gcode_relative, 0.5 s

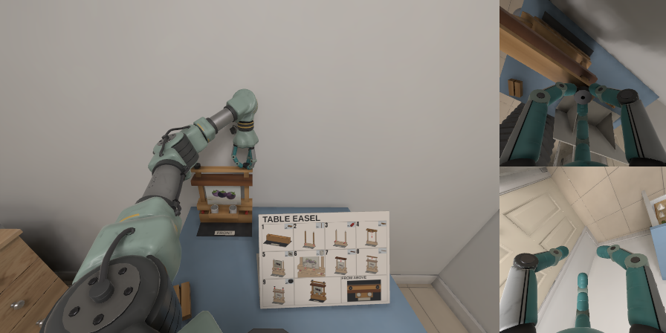R 475 -408 397, 43 -23 -87, 31 95 -10, 51, tips 0 -33 146, 29 16 147, -29 17 146. L 504 555 320, 1 1 -100, 91 40 1, 23, tips 0 20 147, 17 -10 146, -17 -10 146. Base. Head 48 31. Camera 86 68 694, 57 64 -51, 74 -67 0

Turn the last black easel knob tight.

T1 G91 G1 X0.0 Y0.0 Z0.0 A0.0 B0.0 C0.0 S50.4
T2 G91 G1 X0.3 Y-0.1 Z0.3 A0.0 B0.0 C0.7 S32.3
T2 M100 (thumb) 0.0 5.0 0.6
T2 M100 (index) 5.2 -3.1 0.6
T2 M100 (middle) -4.3 -2.8 0.7
